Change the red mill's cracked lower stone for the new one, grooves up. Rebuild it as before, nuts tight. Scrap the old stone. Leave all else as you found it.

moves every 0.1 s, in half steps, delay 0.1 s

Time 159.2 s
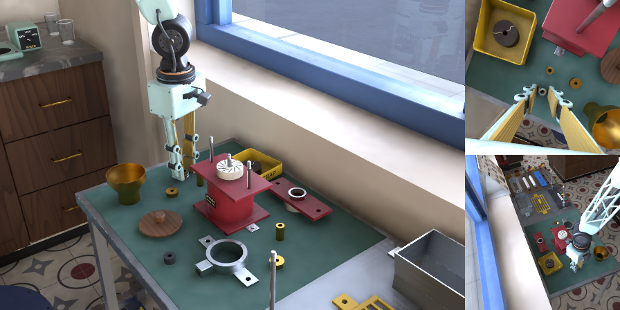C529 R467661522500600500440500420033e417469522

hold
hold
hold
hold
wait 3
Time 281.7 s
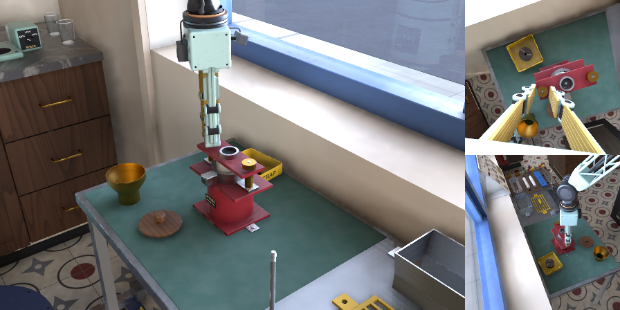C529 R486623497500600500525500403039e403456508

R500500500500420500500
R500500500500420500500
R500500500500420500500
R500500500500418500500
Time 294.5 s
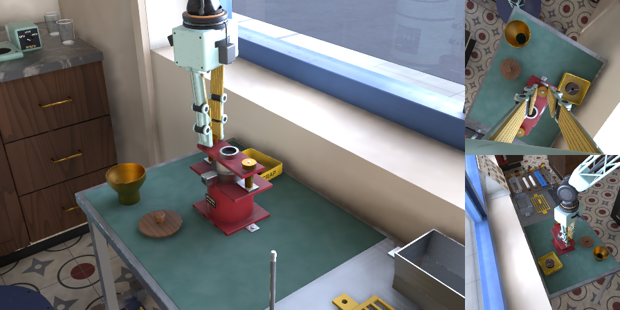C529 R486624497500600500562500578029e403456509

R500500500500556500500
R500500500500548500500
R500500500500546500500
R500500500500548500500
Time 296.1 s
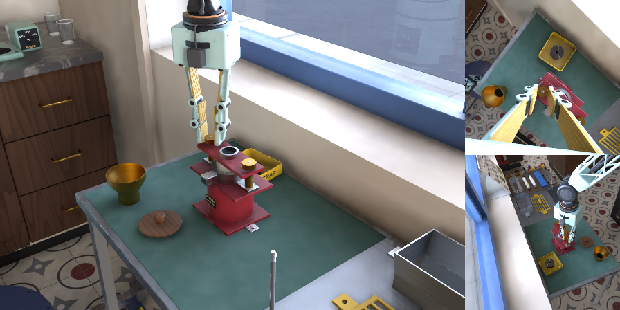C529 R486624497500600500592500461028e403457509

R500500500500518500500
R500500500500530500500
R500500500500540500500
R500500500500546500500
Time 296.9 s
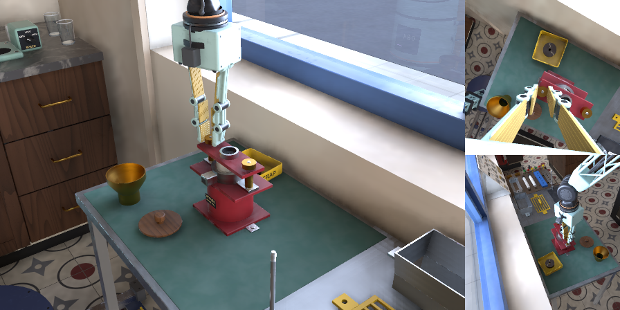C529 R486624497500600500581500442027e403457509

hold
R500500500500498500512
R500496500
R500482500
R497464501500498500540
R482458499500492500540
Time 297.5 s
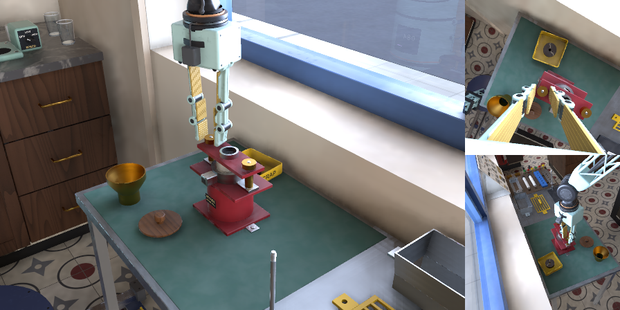C529 R486622497500600500581500442039e402456509

R460466498500484500540
R428488499500474500540
R397508500500466500530
R381528501500462500500
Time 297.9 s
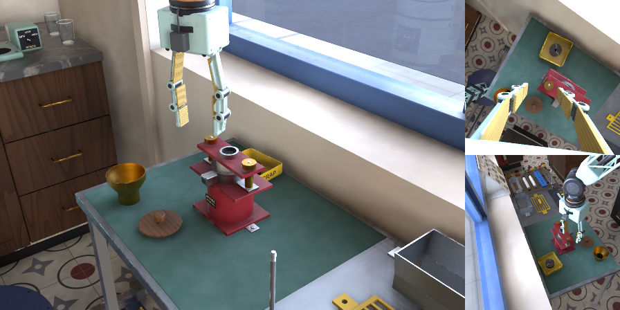C529 R478616497501600500588499452091e394449509

R378540501501460503500
R381550501500460504500
R388560500500462504500
R402568499500464504500
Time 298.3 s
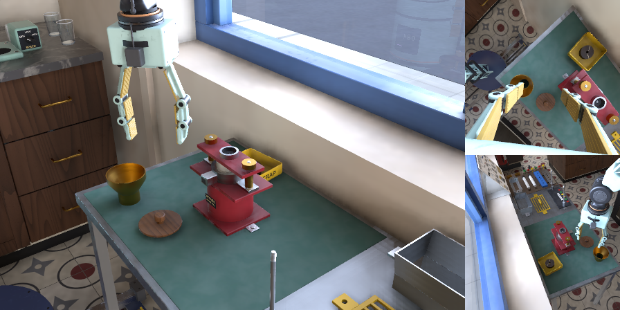C529 R453624497502600500598498479106e384443508

R423572499500468504500
R454562500500478504500
R481546501500488504500
R496526500
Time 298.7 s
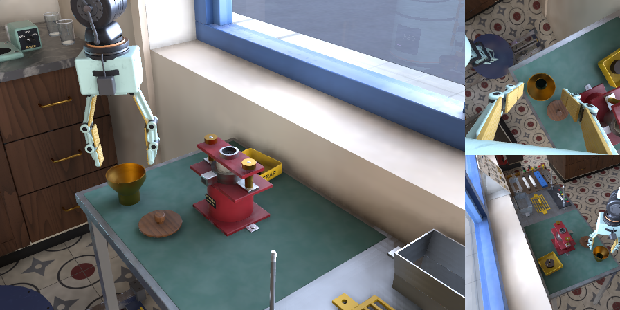C529 R436638497502600500600498502106e388446506

R500510500
hold
hold
R501518503
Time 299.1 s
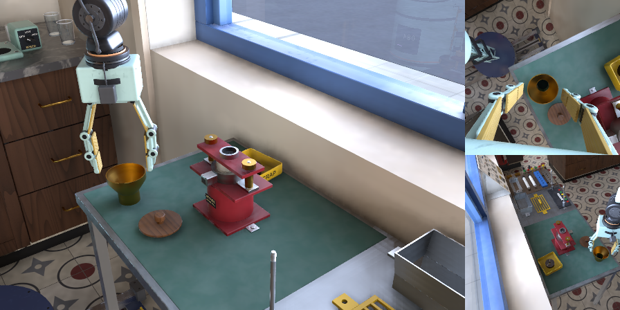C529 R436641497500600500600500504106e391448505

R501532503
R502540501
R500532500
R499522502
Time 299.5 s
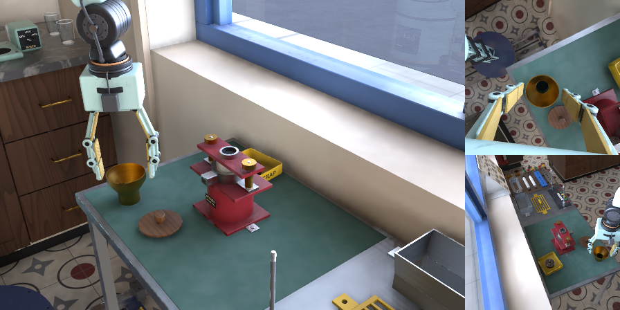C529 R436647497499600500600501504106e396452505

R500512500
hold
hold
hold
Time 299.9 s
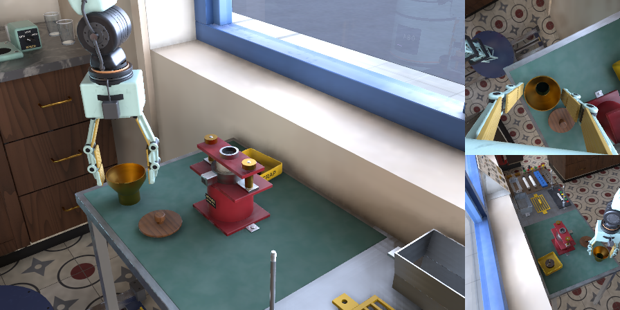C529 R436650497500600500600500504106e399454504

R500500500500500500460
R500500500500500500460
R500500500500500500460
R500500500500500500460
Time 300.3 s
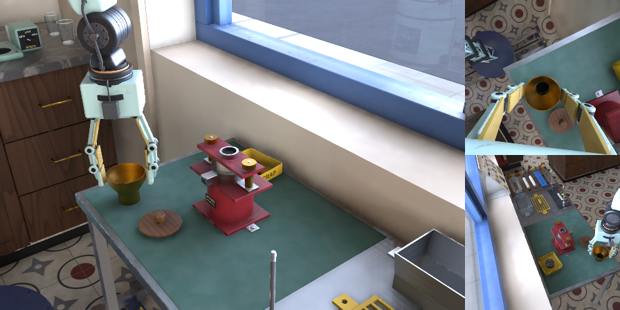C529 R436650497500600500600500504093e399454504

R500500500500500500490
R500500500500500500490
R500500500500500500490
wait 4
R503480499
R507454499
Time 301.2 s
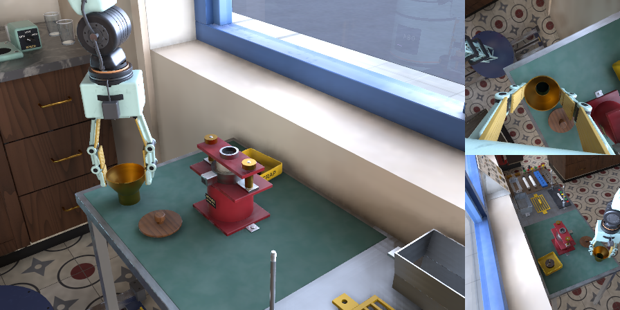C529 R436650497500600500600500504090e399454504

R526420494
R550400489
R573394483
R589402479
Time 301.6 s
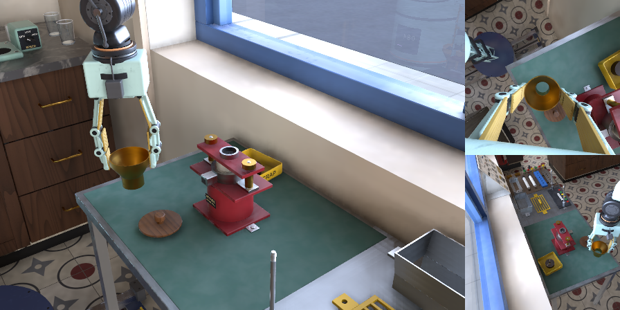C529 R441635496500600500600500504090e388446506

R600414475
R609420473
R613428473
R617436471
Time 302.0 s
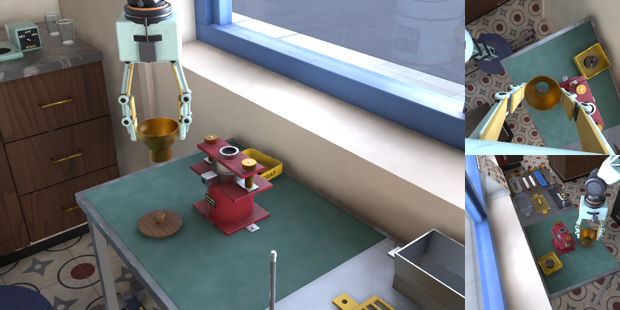C529 R461616491498600500600502504090e385444506

R618446472
R618458472
R600480475
R577502481
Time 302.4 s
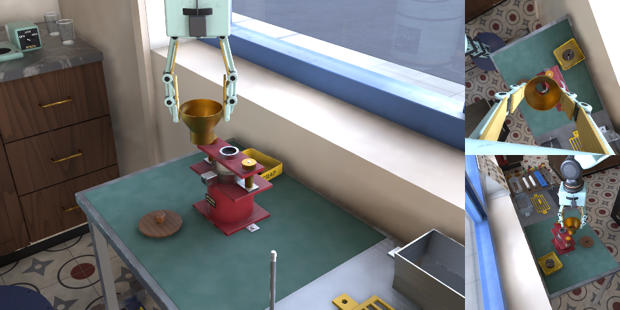C529 R486604485497600501600503504090e394450504

R545522488
R519532495
R504534497
R498524499
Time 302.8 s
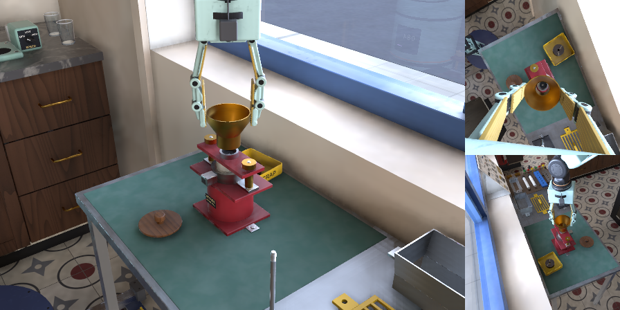C529 R497607483499600500600501504090e402457502

R497512501
R500504500
hold
hold
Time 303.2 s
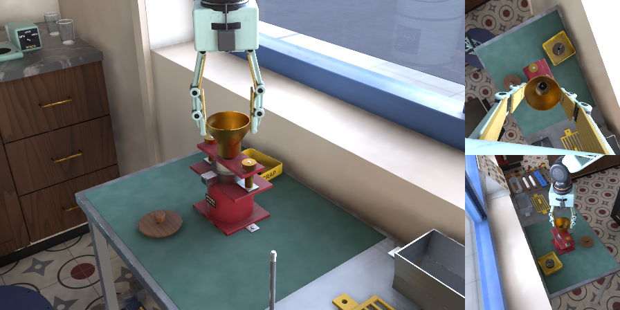C529 R497611483500600500600500504090e403457502

hold
R500504500
R500510500
R500510500
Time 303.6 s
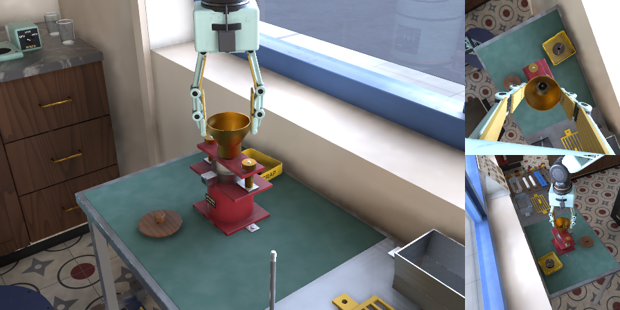C529 R497612483500600500600500504090e403458502

R500506500500500500515
hold
hold
hold
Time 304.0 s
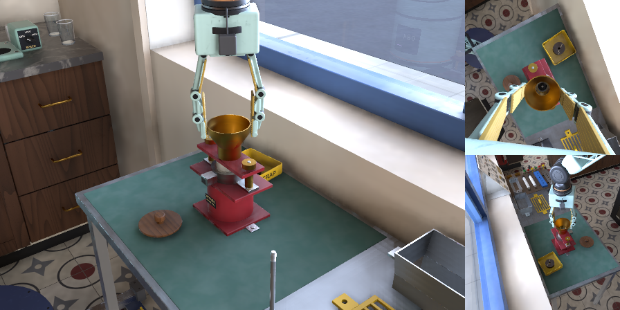C529 R497613483500600500600500504096e404458502

hold
hold
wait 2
R500480500
R497460501
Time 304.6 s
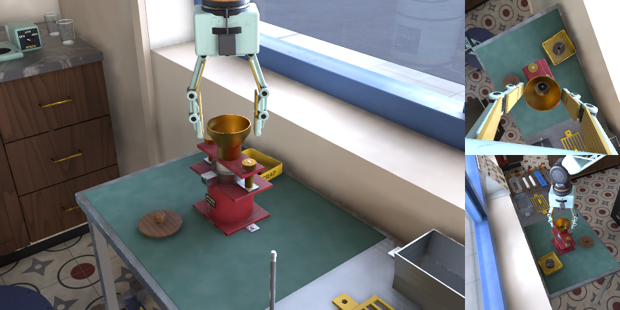C529 R497613483500600500600500504106e404458502

R491448500500494500500
R481448494500484500500
R451446482500466500500
R417448472500450500460
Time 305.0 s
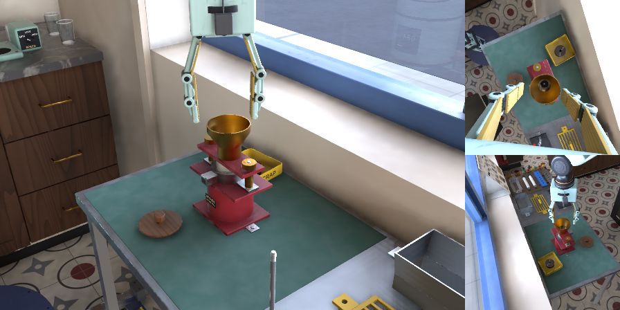C529 R494602482500600500599500512106e398454502

R399472467500446500460
R397506468501446503460
R405548470500444504500
R417578472498442504500
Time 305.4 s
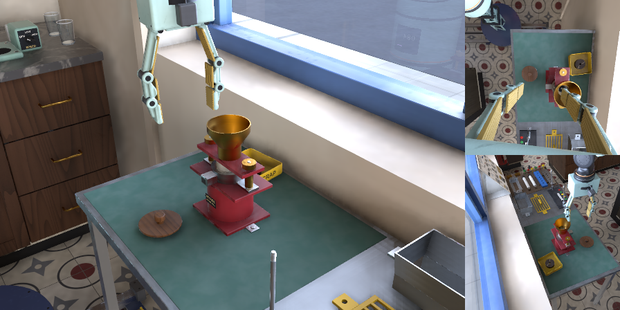C529 R473599475502600500586498550106e382443500

R438606480498440504500
R454618484498440504500
R469626490498440504460
R479626493497440501460
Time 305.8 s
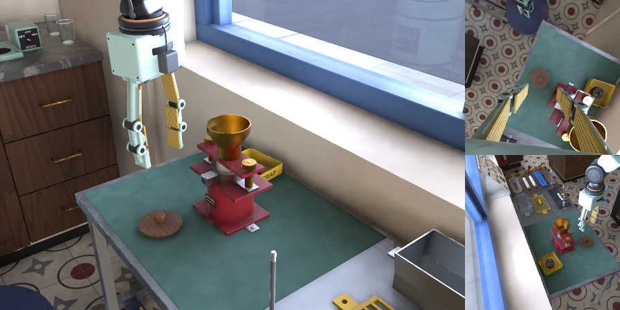C529 R461622471501600501556499583074e385446495

R487618495498444499473
R492606498498450499500
R496578500498466499500
R499552502498482499500
